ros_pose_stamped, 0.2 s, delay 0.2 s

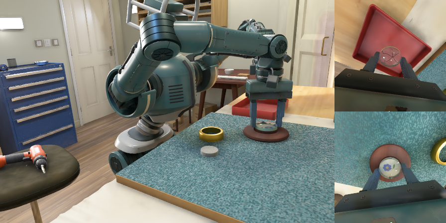R 455 -73 58, 0 -1 -100, -81 -58 1, 60. L 345 197 70, 0 0 -100, 35 -94 0, 58. Base. Camera 671 -759 314, -62 73 -30, 77 63 -6
right_pose: {position: {x: 0.4550, y: -0.0730, z: 0.0581}, orientation: {x: 0.890, y: -0.456, z: 0.000, w: 0.004}}
right_gripper: {position: 0.0597}
left_pose: {position: {x: 0.3448, y: 0.1966, z: 0.0700}, orientation: {x: -0.984, y: -0.176, z: 0.000, w: 0.002}}
left_gripper: {position: 0.0584}
base: {forward: 0.0000, left: 0.0000, turn_left: 0.000}

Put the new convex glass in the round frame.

right_pose: {position: {x: 0.4549, y: -0.0738, z: 0.0610}, orientation: {x: 0.890, y: -0.457, z: 0.000, w: 0.004}}
right_gripper: {position: 0.0722}
left_pose: {position: {x: 0.3449, y: 0.1966, z: 0.0700}, orientation: {x: -0.984, y: -0.176, z: 0.000, w: 0.002}}
left_gripper: {position: 0.0535}
base: {forward: -0.0001, left: 0.0001, turn_left: 0.000}
